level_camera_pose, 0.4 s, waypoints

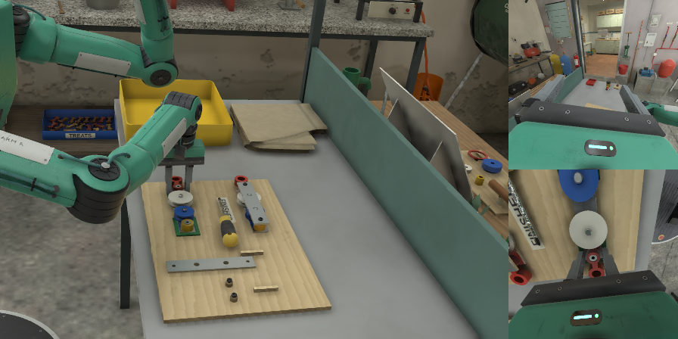R -100 797 1340, 1 100 0, -97 1 -26, 34. L -110 287 1313, 58 7 -81, -80 22 -56, 110. Camera 1665, 5 48 88, 99 -11 0
R475699585501600500403501474034 L472572578558507419420522444110

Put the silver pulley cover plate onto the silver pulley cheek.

R475697585500600500403500474035
